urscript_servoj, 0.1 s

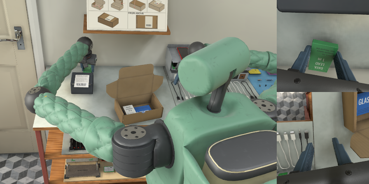R joints 83 64 -82 131 86 -79 67, 612 -233 151, 14 20 -97, 0 98 21, 40. L joints 75 30 -75 71 72 -76 11, 1015 162 38, 25 -13 -96, 48 88 0, 49. Torso joints 624. Base. Camera -481 509 1062, 72 -33 -61, -36 -93 8
servoj([1.4543, 1.1235, -1.4249, 2.2820, 1.5037, -1.3853, 1.1699]) # right
rq_move(161) # right
servoj([1.3064, 0.5173, -1.3104, 1.2381, 1.2489, -1.3264, 0.1923]) # left
rq_move(142) # left
set_torso([0.624])
set_base([0.000, 0.000, 0.0000])

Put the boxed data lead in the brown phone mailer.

servoj([1.3011, 0.5347, -1.2901, 1.2517, 1.2742, -1.3238, 0.1894]) # left
rq_move(151) # left
set_base([0.000, 0.000, 0.0001])
